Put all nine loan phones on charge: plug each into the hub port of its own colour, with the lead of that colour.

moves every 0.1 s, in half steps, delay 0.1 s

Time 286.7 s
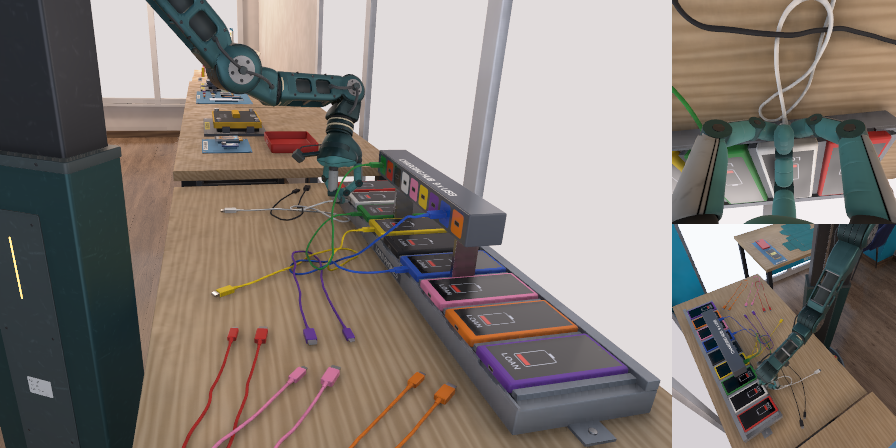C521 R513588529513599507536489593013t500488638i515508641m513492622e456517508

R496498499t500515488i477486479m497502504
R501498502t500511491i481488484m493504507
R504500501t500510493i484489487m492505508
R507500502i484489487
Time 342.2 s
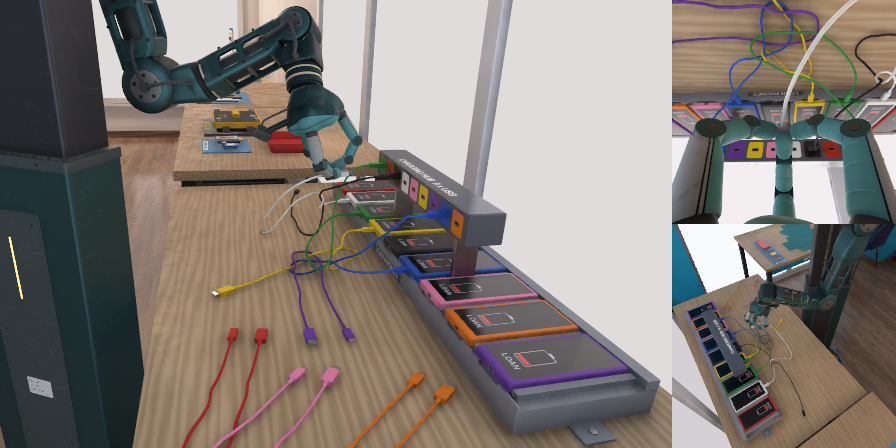C521 R514553466542591509525479594008t500483637i515509637m502499631e433521480

R583476513
R576484512499498503500
R568492512499498503500
R557498512
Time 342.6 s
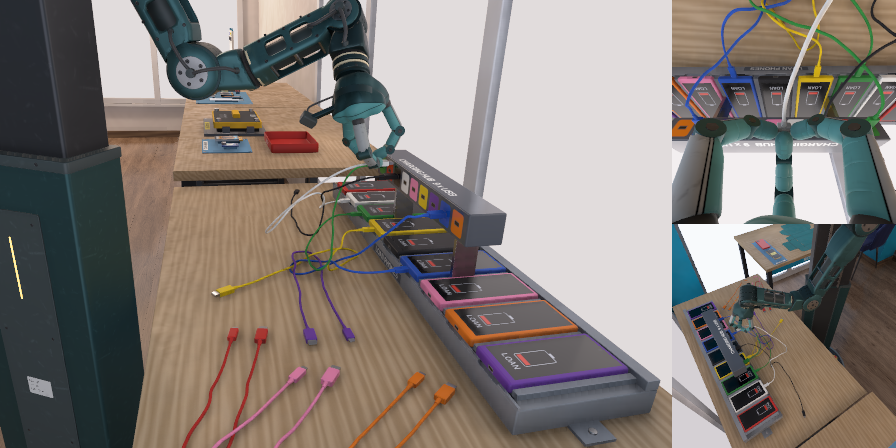C521 R530550469538592509525481595008t500483637i515509637m502499631e450514481

R547502513
R540504511
R533504510
R520502504
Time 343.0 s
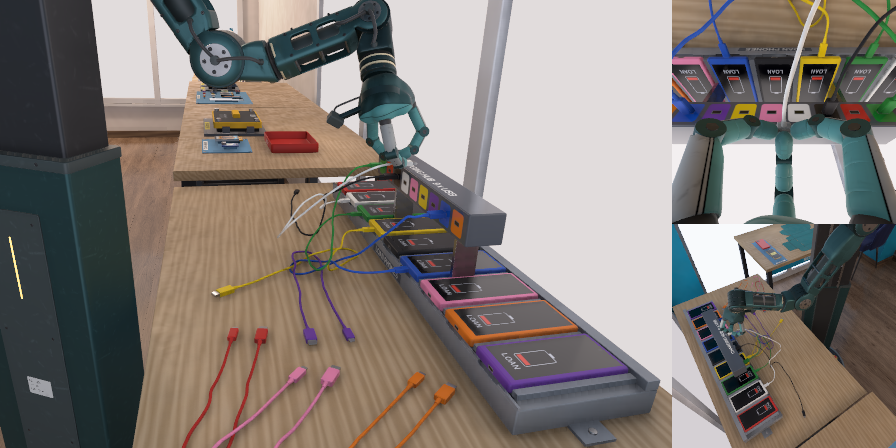C521 R539550471538592509525481595008t500483637i515509637m502499631e457510482

hold
hold
hold
R498500501
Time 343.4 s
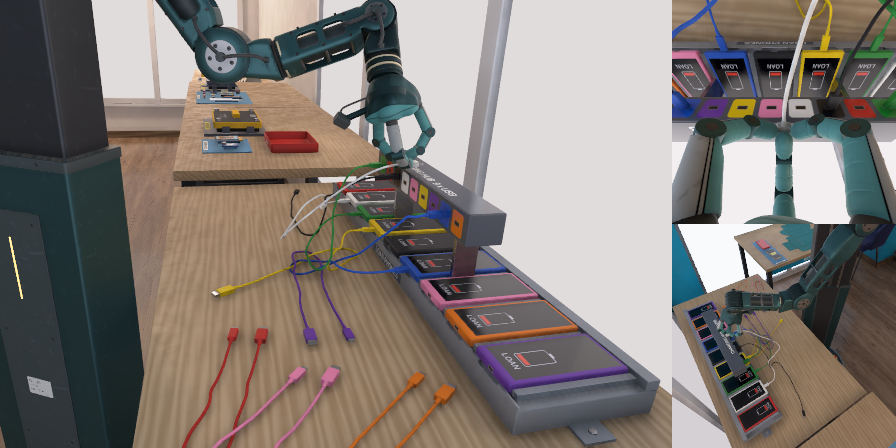C521 R540550471538592509524481595008t500483637i515509637m502499631e458509482

hold
hold
R503506501499498503500t500506496i492496495m498501501
R507512502499496504500t500505496i493497496m497502502
R510512503499496504500t500504497i495498497m496502503
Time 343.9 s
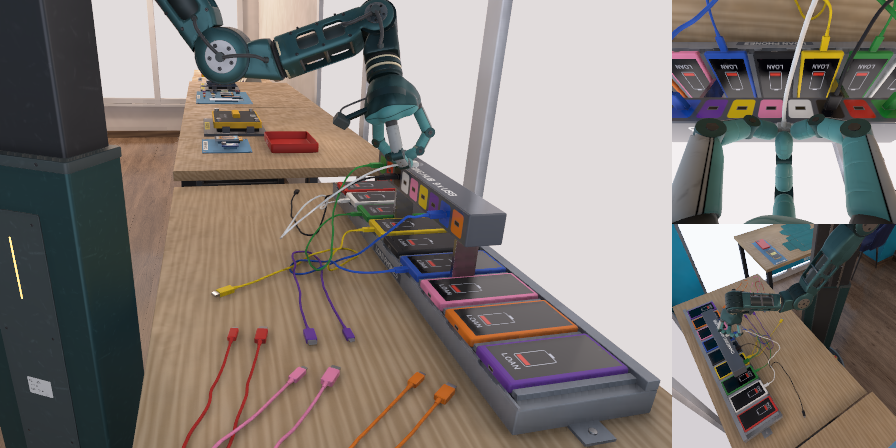C521 R540551471537592509524481595007t500483637i515509637m501500631e459509482

R510510503499498504500t500503498i495499497m496502503
R507508502499500503500i496499497
R503508501i496499497
R500508500i496499498
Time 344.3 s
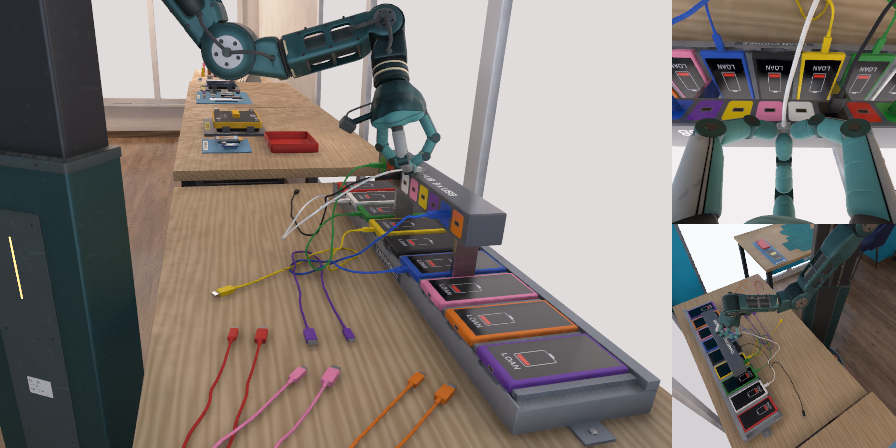C521 R542554472535593509523482596009t500483637i515509637m497502634e461507482

R498510501501500497500i496499498
R500514500
R500516500501500497500i496499499m498501503
R501518502i496499499m497502504
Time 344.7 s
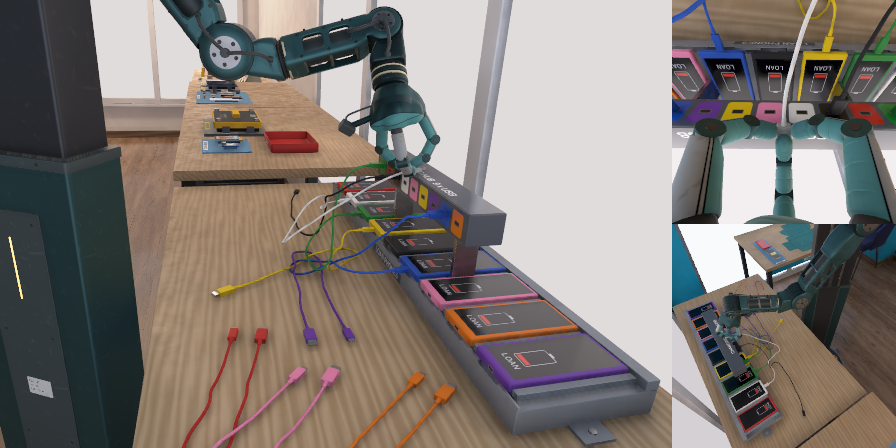C521 R542554472536593509523482596009t500483637i515509637m498501632e460508482

R501520502500500500500t500502499i496499499
R503522501500500500500i496499498
R503522501i496499498
R503522501i496499498
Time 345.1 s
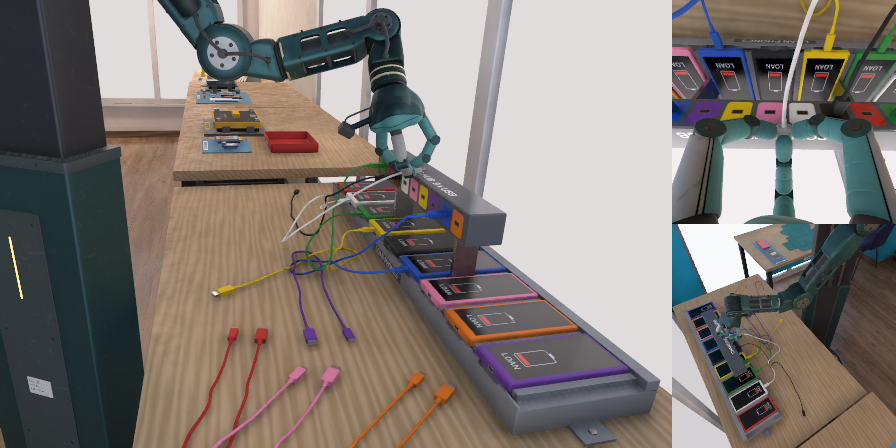C521 R542555472538592509523481596009t500483637i515509637m497502630e460508482

R501522502501500502500i497499498
R500520500
hold
hold
Rt500503499i495497498m500500505
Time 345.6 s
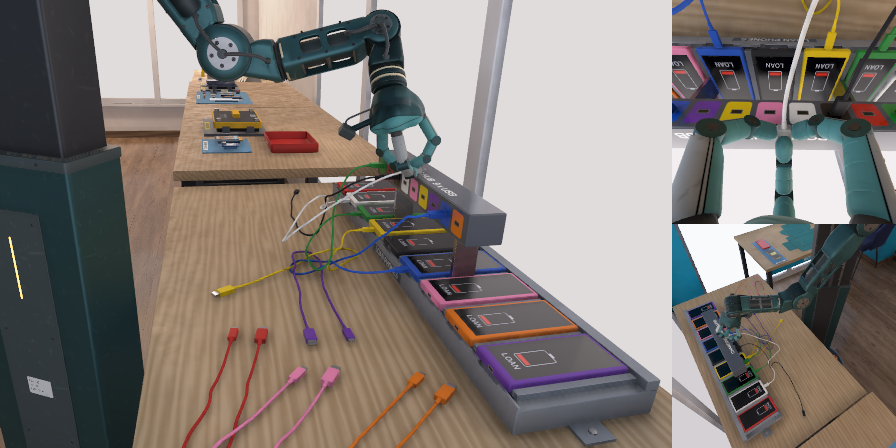C521 R543555472539592509523481596008t500483636i515509636m497502629e460508482

Rt500506497i492495495m502499502
R498520501t500508496i490494494m505497501
Ri490494493
Rm503499503
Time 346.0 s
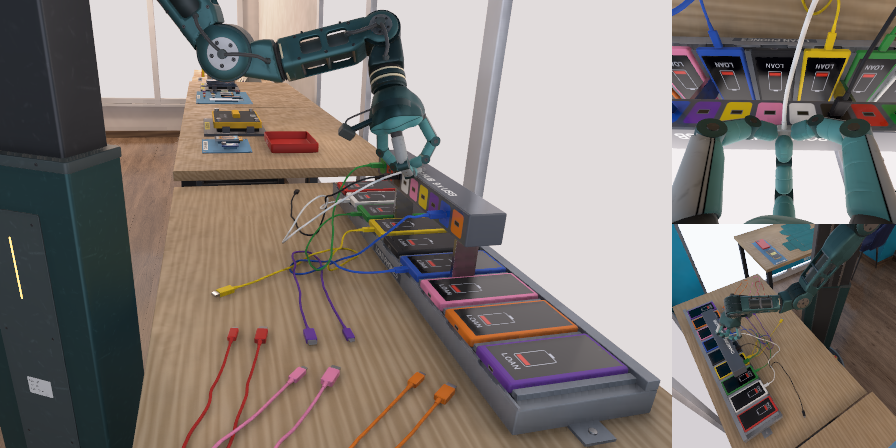C521 R543555472538592509523481596006t500484636i514508636m501499627e460508482

R498516501m499500505
R498510501500500500500m497502506
R500504500
R498498501502500499500
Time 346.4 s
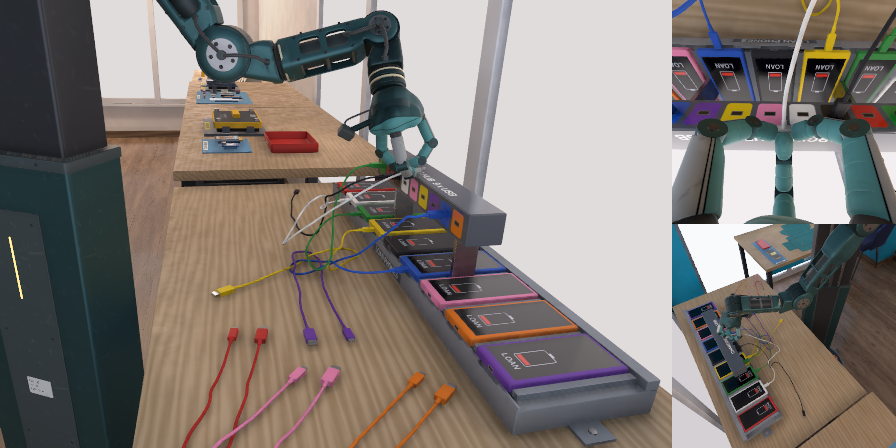C521 R542555472539592509523481596007t500485636i514508636m503498627e459509482

R498490501501500497500
R494486500501500496500t500506496i492494494m495503507
R491486499501500496500t500505497i493494495m493504508
R491490499t500505496i493494494
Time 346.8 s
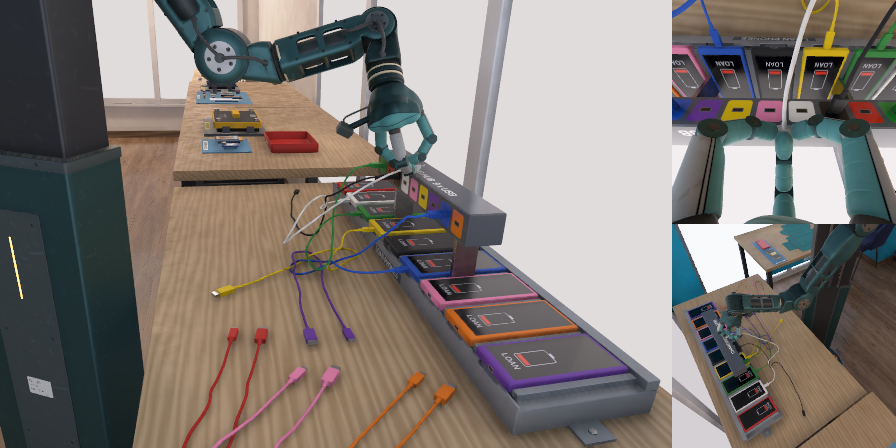C521 R541553472541591510522480595007t500485637i514508637m503498628e457510482

Ri493494494m494504507
Ri493493493
R502502499i493493493
Ri493493493
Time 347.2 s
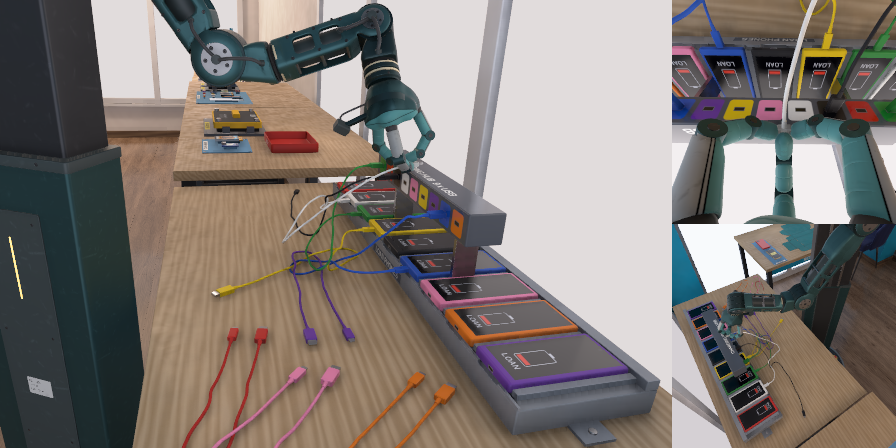C521 R541552472541591510522479595006t500484637i514508637m502499629e457510482

Ri493493493
Ri493493493
Ri493493493
Ri493493493m495504507
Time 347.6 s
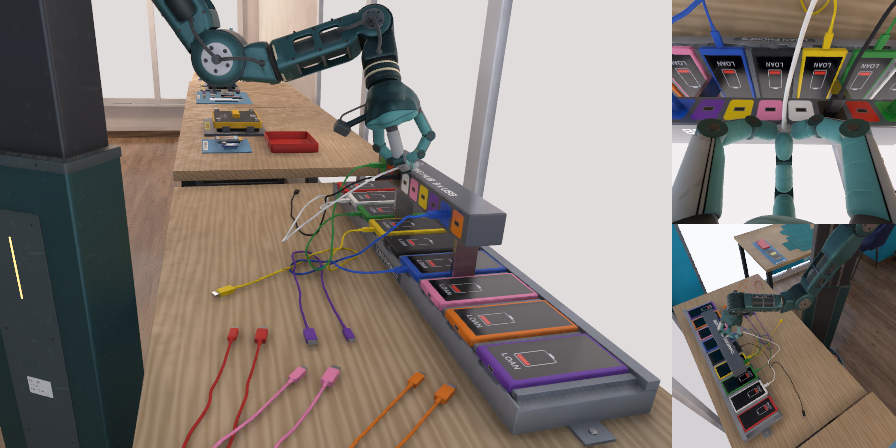C521 R541552471541591510522479595006t500484637i514508637m502499629e457510482

Rt500506495i493493493m494504507
Ri493493493
Ri493493493
Ri493493493
Ri493493493m494504508
R492500496501500497500t500509492i488489488m499501504
R478504493502502493500t500513489i483486483m504498500
R466508488503502490500t500514489i482486482m505498500
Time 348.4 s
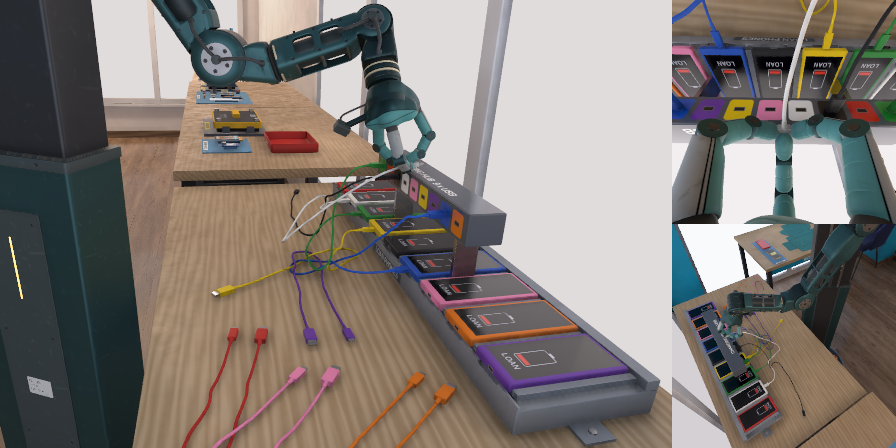C521 R540552471542590510522479595006t500484637i514508637m501499629e454512481

R464510487505502490500t500515489i481485482m505498501
R469516490t501515489i482485482m501500504
R478524493500500500500i482485482m499501505
R490528497499500503500t501515489i482485482m497502506
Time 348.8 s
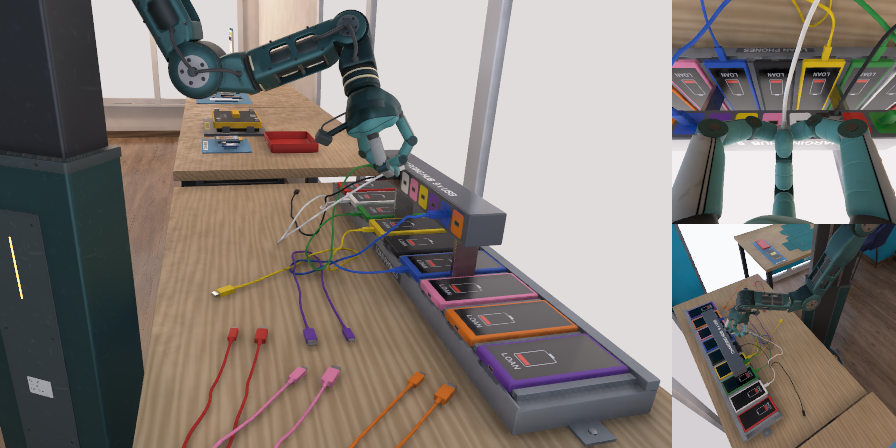C521 R533555469547587512522475594009t500485636i513508637m507496627e446516480

R497530499i482485481
R500530500499500503500t501516488i482484481m497503506
R500528500t501516488i482484481m496503507
R500520500t501516488i482484480m496503507
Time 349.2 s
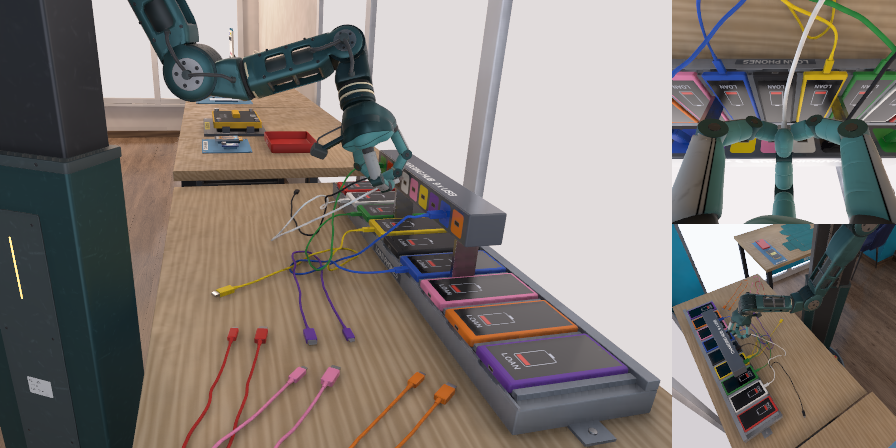C521 R533562469545588511522477595009t500485636i513508637m507496627e445517480

R498510501501500502500i482484480m496503507
Rt501516487i482484480
Rt501516487i482484480m495504508
Rt501516487i482484480
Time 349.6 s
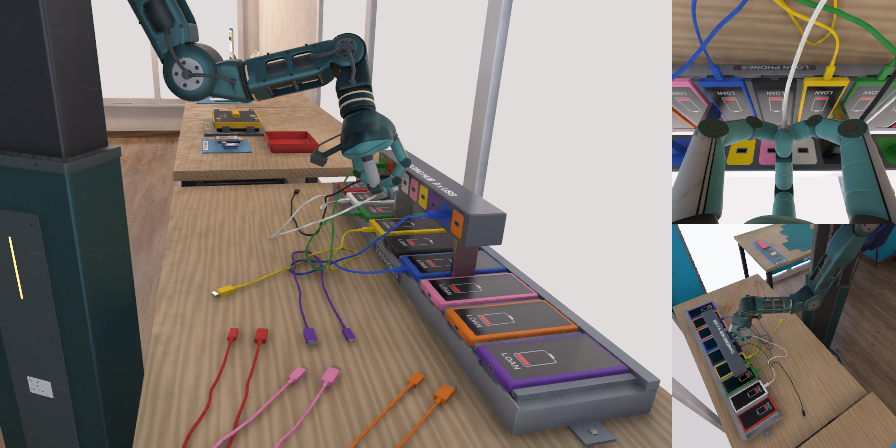C521 R533564469545589512523476595009t500485636i513508637m507496627e445517480

R500504500501500496500t501518485i479482476m497502507
R502514499500500489500t501519484i478481474
R502522499504500486500t501519484i478481474
R503524501505500483500t501519483i478481473
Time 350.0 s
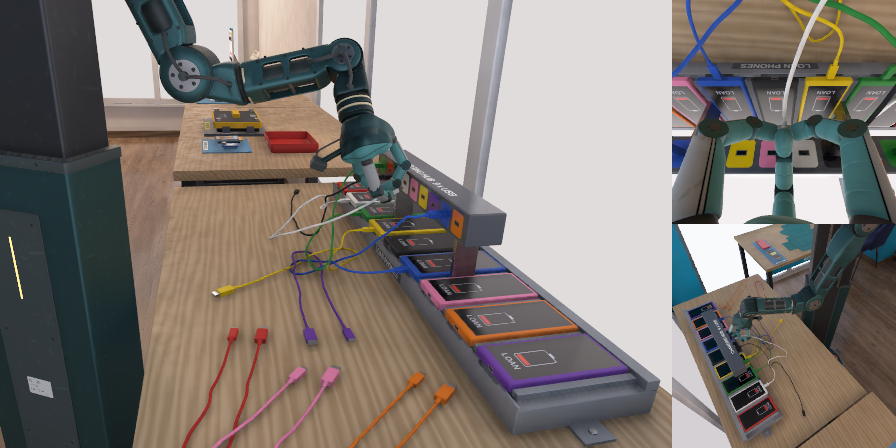C521 R533566469550586512521474594009t500486636i513508637m507496627e442518480

R503524501505500483500t501519483i478481473m496503507
R500524500503500484500t501519483i478481473m496503508
R500516500502500489500t501519483i478481472m496503508
Rt501519483i478481472m495503509
